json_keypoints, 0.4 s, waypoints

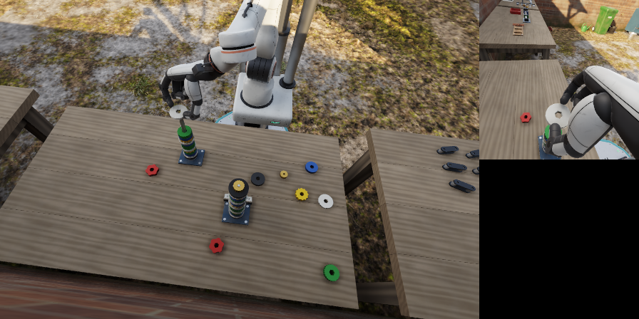R 456 -253 289, 37 -22 -90, -52 -85 0, 29, tips 23 32 158, 23 101 157, 9 64 89, -15 61 79, -31 60 72. Base. Camera 922 -24 853, -49 -2 -87, -11 99 4
{"arm": {"points": [412.5, -226.2, 397.7, 469.3, -231.5, 289.3, 443.5, -273.7, 289.1], "thumb": [23.0, 32.0, 157.6], "index": [23.0, 101.4, 157.4], "middle": [9.0, 64.1, 88.8], "ring": [-14.8, 61.0, 79.2], "little": [-31.5, 59.9, 72.1]}, "base": [0.0, 0.0, 0.000]}

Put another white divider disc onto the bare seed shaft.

{"arm": {"points": [414.5, -226.1, 356.4, 467.2, -238.5, 247.9, 448.9, -267.8, 247.8], "thumb": [23.6, 41.2, 154.6], "index": [23.6, 93.4, 154.8], "middle": [9.1, 64.1, 88.7], "ring": [-14.7, 60.8, 79.3], "little": [-30.8, 59.8, 72.1]}, "base": [0.0, 0.1, 0.000]}
